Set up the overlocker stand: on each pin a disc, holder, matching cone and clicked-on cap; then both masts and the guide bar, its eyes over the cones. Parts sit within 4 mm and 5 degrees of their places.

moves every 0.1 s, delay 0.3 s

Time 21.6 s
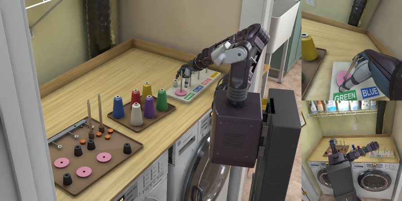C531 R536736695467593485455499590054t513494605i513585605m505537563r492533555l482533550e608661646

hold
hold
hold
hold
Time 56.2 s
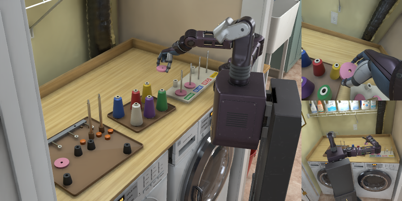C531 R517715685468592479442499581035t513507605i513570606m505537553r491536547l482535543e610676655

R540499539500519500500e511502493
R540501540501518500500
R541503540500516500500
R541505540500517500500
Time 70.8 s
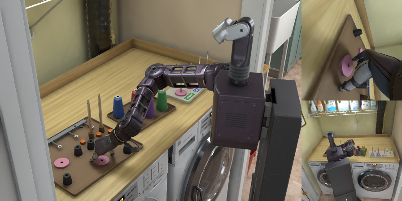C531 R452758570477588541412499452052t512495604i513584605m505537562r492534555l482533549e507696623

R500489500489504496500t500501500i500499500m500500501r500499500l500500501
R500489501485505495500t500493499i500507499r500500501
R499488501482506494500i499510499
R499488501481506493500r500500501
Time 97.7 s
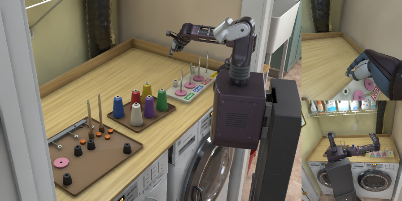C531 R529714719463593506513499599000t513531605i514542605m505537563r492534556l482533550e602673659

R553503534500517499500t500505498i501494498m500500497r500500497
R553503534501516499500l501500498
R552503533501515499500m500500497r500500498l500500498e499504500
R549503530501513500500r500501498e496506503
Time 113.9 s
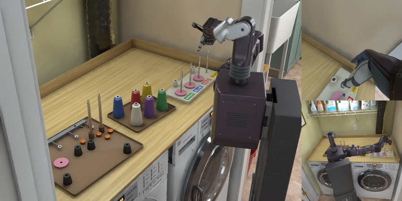C531 R559717740467593517543498590048t512498605i513580607m505537562r492534555l482533550e607673657

R447509465499478500500
R446508466500478501500t500501500i499502499
R446507465500479501500
R446506466500481500500t500501500i499502498
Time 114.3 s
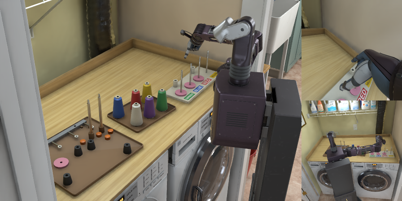C531 R540720728464593508518499598048t512497605i513578607m505537562r492534555l483533550e605673658

R447506465500482500500i500503498
R446506465500485500500i500503498
R447505465500487500500i500503498
R446505465499491500500i500503498
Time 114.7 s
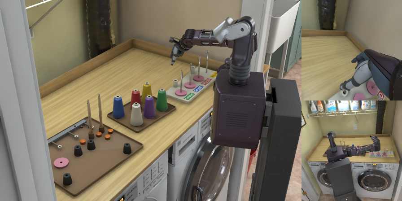C531 R520723715463593498492499600046t512498605i513577607m505537562r492534555l483533550e598674661

R447504465499493500500i500503498
R446503464500494501500i500504498
R446502464500494500500i500504498
R447502464500494500500i500504498
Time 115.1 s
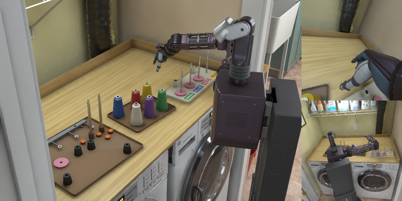C531 R500725702464593493479499598046t512498605i513576607m505537562r492534555l483533550e587677664

R448502464500494500500i500503498
R448501464500493501500i500503498e456506499
R448501464500493500500i500503498
R448499464500492500500i500504498
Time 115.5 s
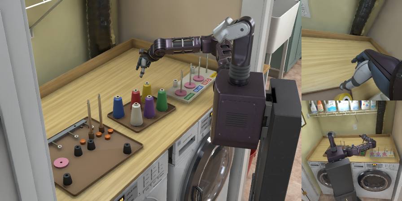C531 R480726688464593490471499596046t512498605i513577607m505537562r492534555l483533550e571681665

R449500462500492500500i500504498
R450499461500492501500i500504498
R452499459501493501500i500504498
R454499456500493500500i500503498
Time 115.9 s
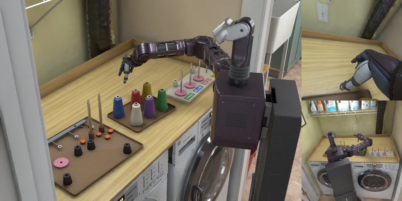C531 R461726675466593486462500592046t512498605i513577607m505537562r492534555l483533550e553683662

R456498454500493500500i500503498
R459498452500493500500i500503498
R462498449500494501500i500504498e462500476
R465497447500494501500i500504498
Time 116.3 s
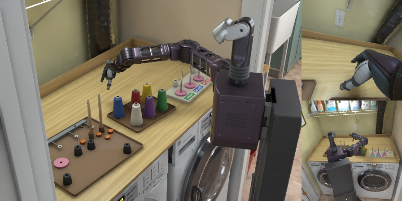C531 R443726659467593483453500588046t512498605i513576607m505537562r492534555l483533550e537685655

R468497445500494501500i500504498
R471497443500493500500i500504498
R474497442500492500500i500503498
R478496441500490500500i500503498e474499472
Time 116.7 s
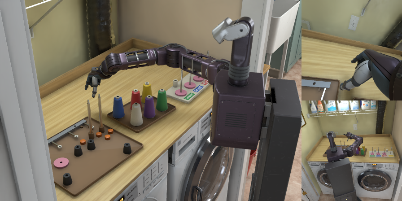C531 R429725640468593480446500584046t512498605i513577607m505537562r492534555l483533550e523685645

R482496440500489500500i500503498e477497473
R485496439500489501500i500504498e480497474
R487496437500489501500i500504498e480498472
R490495437500489501500i500504498
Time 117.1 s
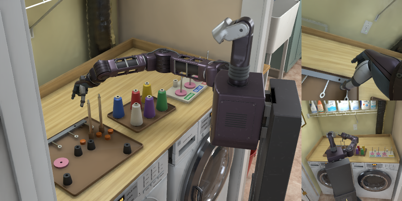C531 R420725618471593476437500577046t512498605i513576607m505537562r492534555l483533550e512685635

R492496437500488500500i500504498
R494498437500488500500i500504498
R496503438500487500500i500503498
R496514440500487500500i500503498e487506468
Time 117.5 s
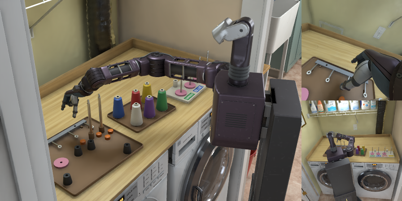C531 R416723595474593473426499567046t512498605i513577607m505537562r492534555l483533550e505684624

R497526447500487500500i500503498
R497539460500488500500i500504498
R499546473500490501500i500504498
R500542486500493501500i500504498
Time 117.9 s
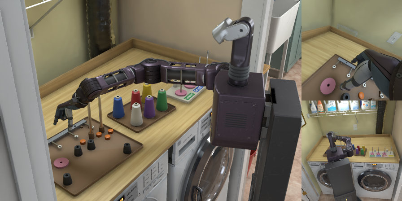C531 R414728573480593469416500554046t512498605i513576607m505537562r492534555l483533550e500687612

R501531494500496500500i500504498
R501517498500498500500i500503498
Ri500503498
Ri500503498
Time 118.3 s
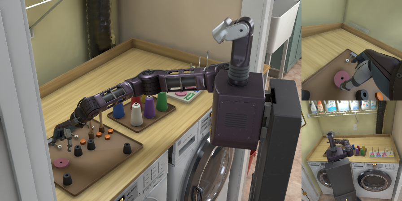C531 R414743566483593467411500545046t512498605i513577607m505537562r492534555l483533550e500695606

Ri500504498
Ri500504498
Ri500504498
Ri500504498
R502499499i500503498
R503499500i500503498
Ri500503498
Ri500504498
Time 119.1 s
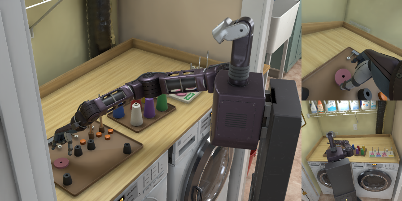C531 R414745566483593467410500544046t512498605i513577607m505537562r492534555l483533550e500696606

Ri500504498
Ri500504498
Ri500504498
Ri500503498
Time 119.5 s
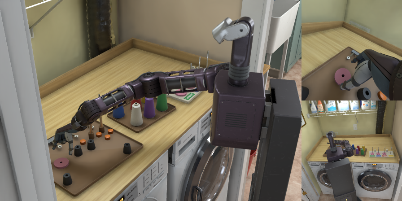C531 R415745566483593467410500544046t512498605i513576607m505537562r492534555l483533550e501696606

Ri500503498
Ri500503498
Ri500504498
Ri500504498
Ri500504498
Ri500504498
Ri500504498
Ri500503498
Ri500503498
Ri500503498
Ri500504498
Ri500504498
Ri500504498
Ri500504498
Ri500503498
Ri500503498
Ri500503498
Ri500504498
Ri500504498
Ri500504498
Ri500504498
Ri500503498
Ri500503498
Ri500503498
Ri500504498
R500503498i500504498
R499512496500499501500i500504498
R498522494i500504498
R498528494i500504498
R498527494i500503498
R499522495i500503498
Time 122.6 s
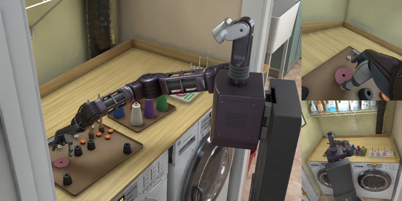C531 R414749565483593466410499544046t512498605i513577607m505537562r492534555l483533550e501699604

R500514496i500503498
R501506497i500504498
R501502499i500504498
Rt500503500i500505499
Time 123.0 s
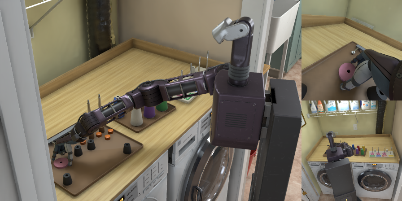C531 R413757564483593466410499544046t512498605i513576607m505537562r492534555l483533550e501703600

Rt500509501i500499500m500500498r500500498l500500499
Rt500515501i500492501m500500497l500500498
Rt500516501i500490501r500500497
Rm500500497l500500498
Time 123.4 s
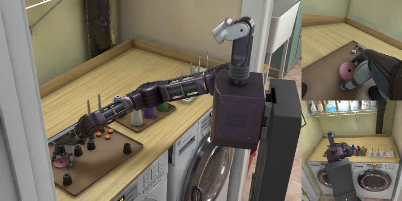C531 R413758563483593466410499543046t513499605i513578607m505537562r492534555l483533550e501703599

R499501500t500512500i500497500m500500497r499500498l501500498
Rr499500498
Rm500500497r500500498l500500498
Rt500512500r500500498l500500498
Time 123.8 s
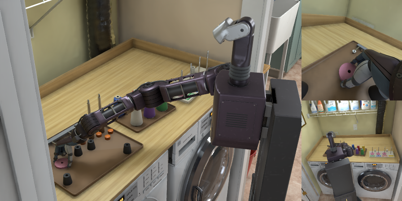C531 R413758563483593466410499543038t513503605i513570608m505537558r492534552l482533547e501703599

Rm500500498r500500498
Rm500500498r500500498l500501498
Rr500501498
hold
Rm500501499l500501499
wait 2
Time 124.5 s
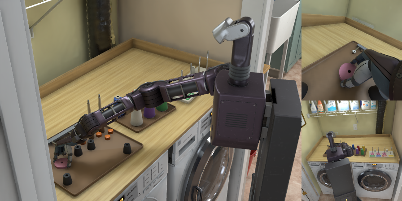C531 R413758563483593466410499543038t513503605i513570608m505537553r492535548l482535543e501703599

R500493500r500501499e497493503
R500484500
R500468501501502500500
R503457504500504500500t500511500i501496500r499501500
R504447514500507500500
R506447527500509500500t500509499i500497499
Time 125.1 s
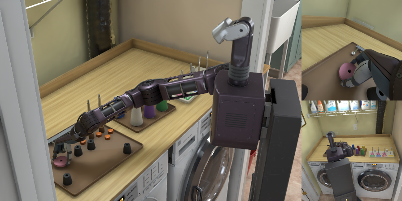C531 R413753564483593467410499544037t513504605i513571608m505538553r492535547l482535543e500700601

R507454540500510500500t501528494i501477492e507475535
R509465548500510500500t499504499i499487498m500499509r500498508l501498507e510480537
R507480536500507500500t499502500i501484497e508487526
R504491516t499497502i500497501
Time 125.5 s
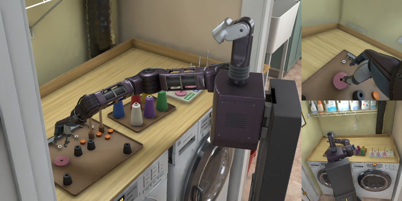C531 R414734573479593469415499553015t513521604i513558608m505538553r491536547l482535543e501691611

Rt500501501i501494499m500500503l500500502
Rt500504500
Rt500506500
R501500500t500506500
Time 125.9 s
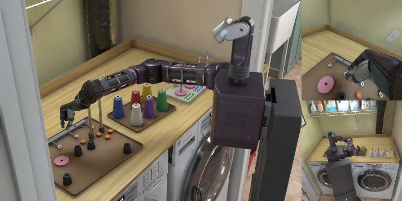C531 R416729582477593470419499559003t512525605i514544606m505536562r491534555l482533550e503687618

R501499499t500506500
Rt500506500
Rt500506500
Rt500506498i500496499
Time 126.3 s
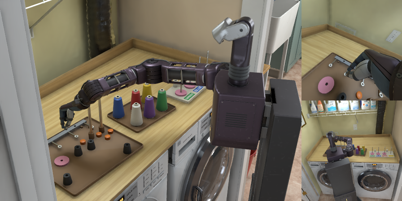C531 R416729582477593470419499558000t513530605i514542605m505536562r491534555l482533550e503687618

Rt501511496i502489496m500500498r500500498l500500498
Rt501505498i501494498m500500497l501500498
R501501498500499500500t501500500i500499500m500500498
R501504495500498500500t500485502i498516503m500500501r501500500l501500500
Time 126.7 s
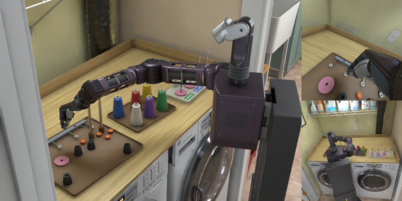C531 R416729582477593470419499558000t512534605i514542605m505536562r491534555l482533550e503687618

R501507493500497500500t500470500i498533501r500500502l500500501
R500507492500497500500t500468499i499533499m500500502
R500508492501496501500t500477498i500523497l500500501
R500509491501495501500l500500501
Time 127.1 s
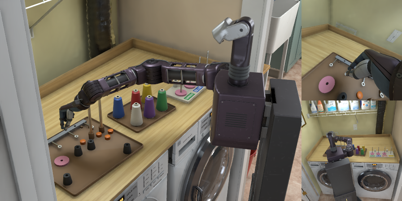C531 R416730581478593469418499557013t512521606i513557608m505536561r492534554l482533549e503688618

R500510489500494501500
R500511489500493500500
R499511489500493500500
R499511489501493500500
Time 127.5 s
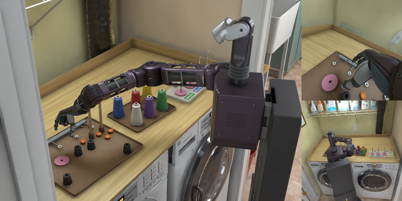C531 R415734578479593469414498552047t512499604i513580605m505536562r491534555l482533550e503690616

R500511489500493500500
R500511489500493501500
R500510490500493501500
R499509490500494501500
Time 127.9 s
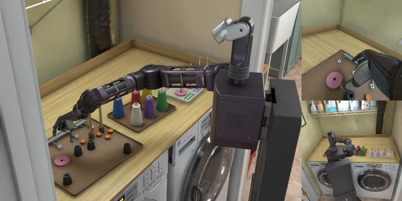C531 R415738574482593467410498544047t512498604i513580605m505536562r491534555l482533550e502693614

R500509491500494500500
R500508492500496500500
R500506493501497500500
R500505493501498500500
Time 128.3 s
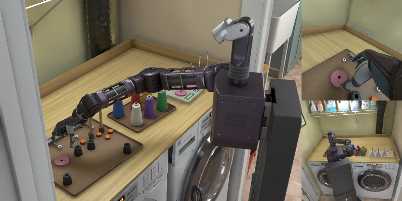C531 R414742571484593465407498536047t512498604i513580605m505536562r491534555l482533550e502695612

R500504495500498500500
hold
hold
hold
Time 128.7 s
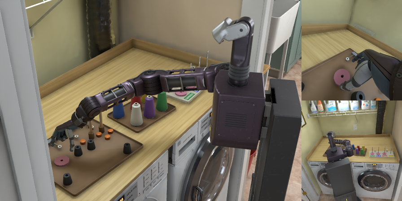C531 R414744569486593465405498532047t512498604i513580605m505536562r491534555l482533550e502696610

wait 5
R501508497
R500517496501500500500
R499525494
R498525494
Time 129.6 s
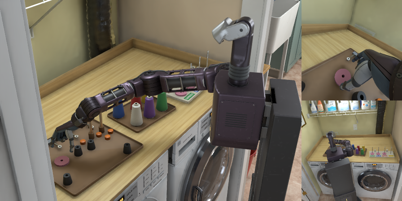C531 R414745569486593465405498532047t512498604i513580605m505536562r491534555l482533550e502697610

R499522494
R500515496
R501509497
R501507498
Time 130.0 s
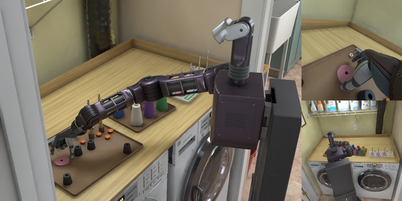C531 R413755567486593466405498532047t512498604i513580605m505536562r491534555l482533550e502702605

R500505499
R500503498
hold
R501501498t500501500
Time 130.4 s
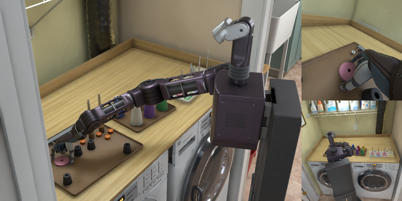C531 R413758566486593466405498532048t512498604i513580605m505536562r491534555l482533550e502703603

hold
hold
R501502498
R500503498t501502500
Rt501502501
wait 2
